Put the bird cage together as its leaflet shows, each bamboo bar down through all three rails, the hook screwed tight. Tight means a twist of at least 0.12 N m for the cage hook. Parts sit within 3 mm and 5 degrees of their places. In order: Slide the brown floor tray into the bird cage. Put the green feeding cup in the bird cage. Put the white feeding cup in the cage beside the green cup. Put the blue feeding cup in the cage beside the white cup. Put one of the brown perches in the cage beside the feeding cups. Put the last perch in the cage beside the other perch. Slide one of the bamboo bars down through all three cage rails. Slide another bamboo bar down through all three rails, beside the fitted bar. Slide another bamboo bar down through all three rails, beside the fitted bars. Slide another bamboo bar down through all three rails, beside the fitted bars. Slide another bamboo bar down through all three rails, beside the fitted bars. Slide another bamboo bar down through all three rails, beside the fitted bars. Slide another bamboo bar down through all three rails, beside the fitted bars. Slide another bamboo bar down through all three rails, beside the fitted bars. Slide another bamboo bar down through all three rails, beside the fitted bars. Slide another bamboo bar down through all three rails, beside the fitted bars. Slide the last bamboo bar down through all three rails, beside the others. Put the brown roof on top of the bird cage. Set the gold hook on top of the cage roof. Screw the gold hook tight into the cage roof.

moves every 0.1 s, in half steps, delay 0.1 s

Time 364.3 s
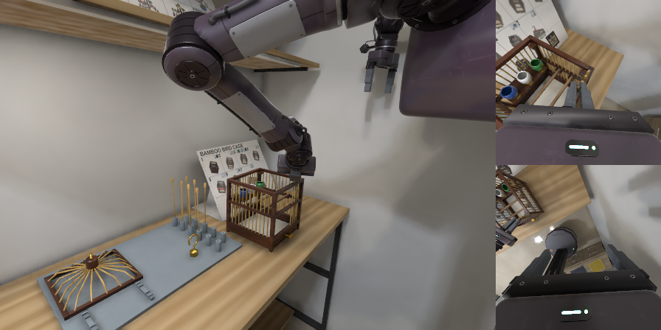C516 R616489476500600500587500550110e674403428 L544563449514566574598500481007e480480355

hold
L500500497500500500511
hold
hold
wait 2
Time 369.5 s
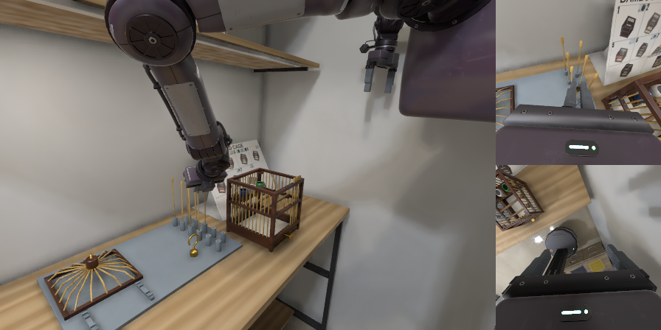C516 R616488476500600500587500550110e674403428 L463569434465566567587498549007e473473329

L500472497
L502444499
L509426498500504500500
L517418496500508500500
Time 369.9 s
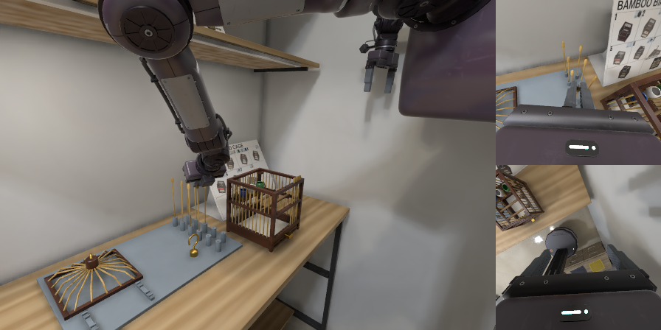C516 R616488476500600500587500550110e674403428 L463561434465566567587497548007e472469324

L538418493501514502500
L558420489500522503500
L567420487498526501500
L568420489500528500500
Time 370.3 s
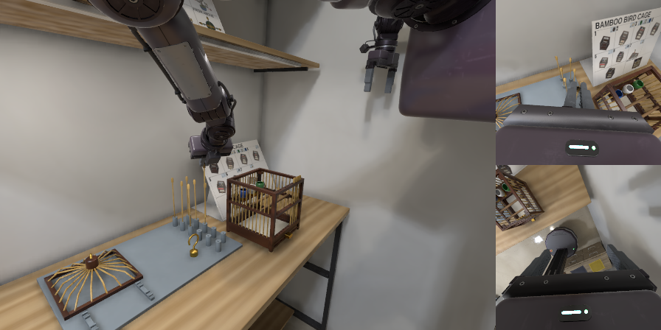C516 R616488476500600500587500550110e674403428 L472543432473566571593499537007e473463314

L571422492500528500500
L575426494500528500500e503478482
L582434500500530500500
L589442505500532500500
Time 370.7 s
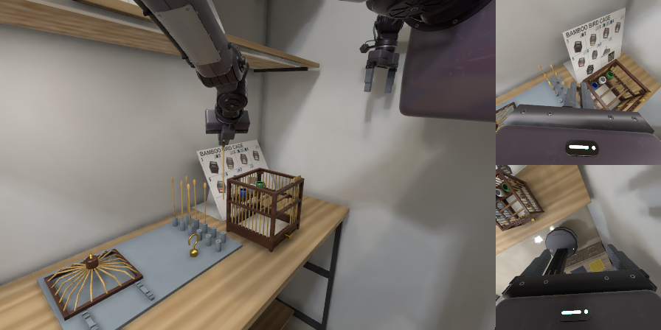C516 R616488476500600500587500550110e674402428 L488526431489565575599499516007e474459308

L595452513498532501500
L599462518498530501500
L601476527500530500500
L602486531500530500500e487492573
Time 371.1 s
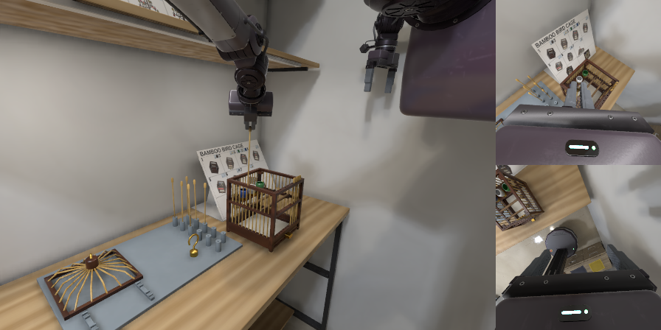C516 R616488476500600500587500550110e674402428 L506517433504566575600500495007e473458313

L600494532500528500500e493494580
L597498535500526500500e494500585
L591502530500524500500e498500581
L577502525501522502500e505502570
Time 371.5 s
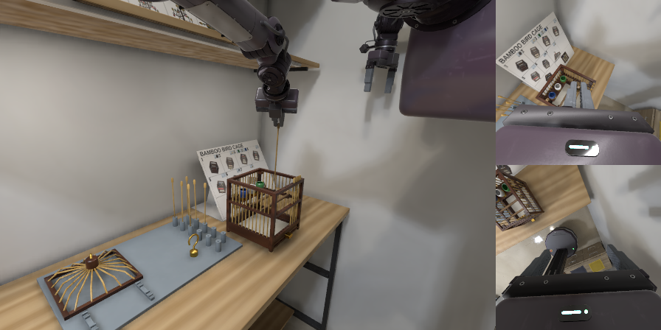C516 R616488476500600500587500550110e674402428 L531516442522566572596500471007e471457334

L554506516500514500500e505506550
L531510506500508500500e501504530
L513508500
hold
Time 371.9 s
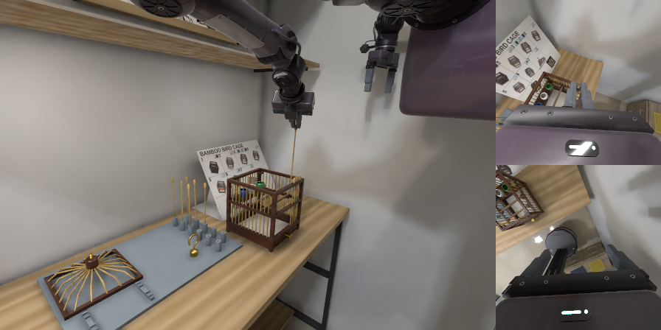C516 R616489477500600500587500550110e674403428 L541518446528566569592500462007e472458341

hold
hold
hold
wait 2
L499500498
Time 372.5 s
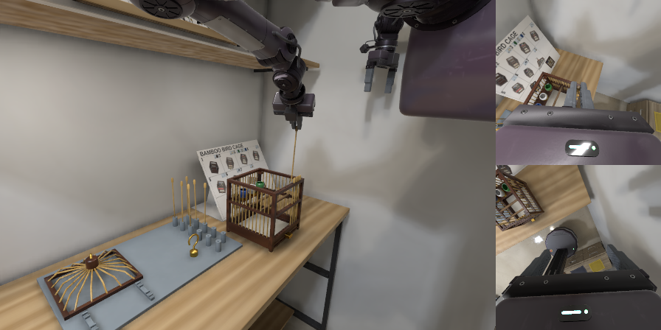C516 R616488476500600500587500550110e674403428 L541518446528566569592500462007e472458341

hold
hold
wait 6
L504500499
L507504499
